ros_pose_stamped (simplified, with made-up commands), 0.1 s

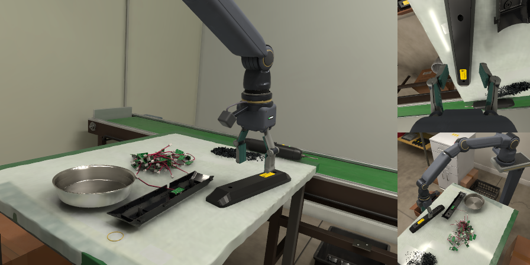R 713 136 64, 13 7 -99, -49 87 0, 64. Camera 407 -451 261, 27 94 -21, 96 -26 8
pose: {position: {x: 0.7134, y: 0.1357, z: 0.0643}, orientation: {x: -0.252, y: 0.965, z: 0.019, w: 0.074}}
gripper: {position: 0.0641}

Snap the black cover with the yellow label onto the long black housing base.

pose: {position: {x: 0.7153, y: 0.1351, z: 0.0503}, orientation: {x: -0.253, y: 0.964, z: 0.019, w: 0.074}}
